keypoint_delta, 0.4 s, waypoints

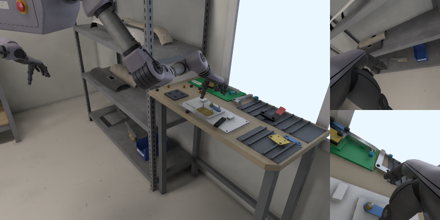R 238 549 1135, 4 100 1, 94 -4 35, 96, tips 15 -12 123, 26 105 124, 5 105 125, -11 40 66, -27 38 59. L -672 512 1254, 0 100 0, -40 0 -92, 96, tips 15 12 123, 26 -105 124, 5 -106 125, -16 -106 122, -40 -102 103. Base. Camera 628, 0 49 87, 100 0 0

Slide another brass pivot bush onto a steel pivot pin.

R491500547521499497475502506t500516501i499489501m500486500r500500500l500500500
